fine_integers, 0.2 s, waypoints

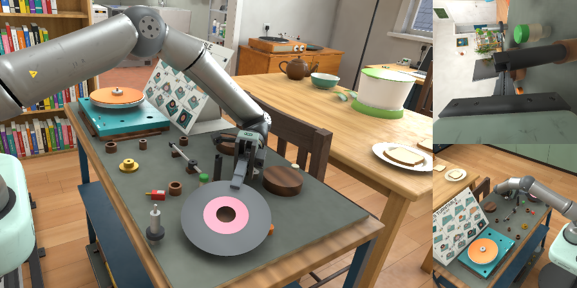R 516 -168 875, -71 -65 -27, 20 18 -96, 1. Base. Camera 155 -609 1249, 51 74 -44, 85 -53 8
51646,-16807,87516,-8867,-19912,15070,79,0,0,0

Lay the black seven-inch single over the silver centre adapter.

51738,-16744,87568,-8862,-19903,15067,0,1,-6,0
